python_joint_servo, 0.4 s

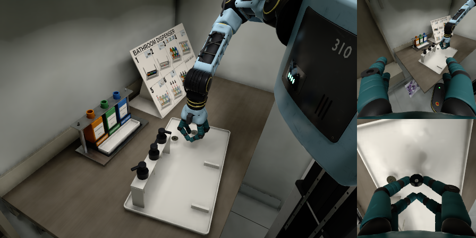R joints 19 82 -70 131 46 -61 -90, 250 -295 923, 0 0 -100, -86 51 0, 20, tips 19 -18 130, 19 18 131, -19 7 127, -19 -6 127. L joints -28 33 51 130 -63 91 -149, 326 283 1238, 37 -85 -37, -92 -37 -8, 112, tips 19 66 131, 19 -66 131, -19 -66 131, -19 66 131. Torso joints 881. Base. Camera 374 332 1506, -9 -77 -63, -100 7 5
right.servo_j([0.335, 1.426, -1.222, 2.284, 0.804, -1.060, -1.566])
right.gripper.move(0.020)
right.move_thumb(0.019, -0.018, 0.130)
right.move_index(0.019, 0.018, 0.131)
right.move_middle(-0.019, 0.007, 0.127)
right.move_ring(-0.019, -0.006, 0.127)
left.servo_j([-0.482, 0.578, 0.887, 2.274, -1.100, 1.581, -2.608])
left.gripper.move(0.112)
left.move_thumb(0.019, 0.066, 0.131)
left.move_index(0.019, -0.066, 0.131)
left.move_middle(-0.019, -0.066, 0.131)
left.move_ring(-0.019, 0.066, 0.131)
torso.move(0.881)
base.move(0.000, 0.000, 0.000)

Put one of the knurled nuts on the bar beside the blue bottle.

right.servo_j([0.459, 1.477, -1.091, 2.173, 1.107, -1.123, -1.584])
right.gripper.move(0.005)
right.move_thumb(0.019, -0.008, 0.127)
right.move_index(0.019, 0.002, 0.125)
right.move_middle(-0.019, 0.003, 0.125)
right.move_ring(-0.019, -0.002, 0.126)
